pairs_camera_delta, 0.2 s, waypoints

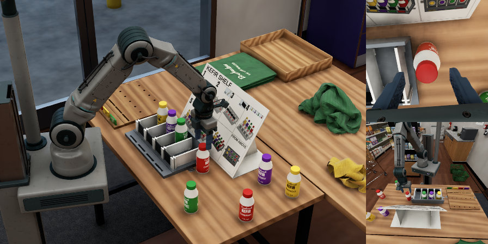R 76 73 2165, 0 82 58, 52 49 -70, 64. Base. Camera 1438, 0 -82 -58

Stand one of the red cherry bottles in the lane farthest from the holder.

position x=+1 y=+12 z=+10 grip=-12 | base forward=+0 left=+0 turn_left=+0.0
